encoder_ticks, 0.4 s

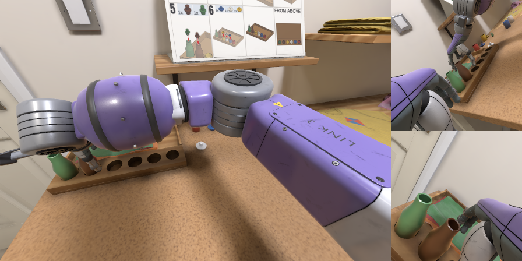R joints 132 0 -93 90 -131 80 -96, 565 166 78, 15 3 -99, 97 19 16, 71, tips 15 4 124, 24 90 125, 7 90 125, -10 41 66. L joints 125 110 -88 111 138 -52 -60, 414 389 98, 24 -24 -94, -66 67 -34, 51, tips 15 -14 124, 21 -80 125, 4 -80 125, -13 -81 122. Torso joints 253. Base. Head -17 36. Camera 214 -26 371, 77 -24 -59, -29 -96 0
3549,2044,988,3069,560,2957,960,71,15,4,124,24,90,125,7,90,125,-10,41,66,3469,3294,1047,3314,3613,1453,1360,51,15,-14,124,21,-80,125,4,-80,125,-13,-81,122,253,0,0,2048,1854,2458

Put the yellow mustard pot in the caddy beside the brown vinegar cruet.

3579,2164,1001,3209,570,2997,985,75,15,2,124,24,92,125,7,92,125,-10,41,66,3469,3294,1047,3314,3612,1453,1360,51,15,-14,124,21,-79,125,4,-80,125,-13,-80,122,253,0,0,2048,1854,2458
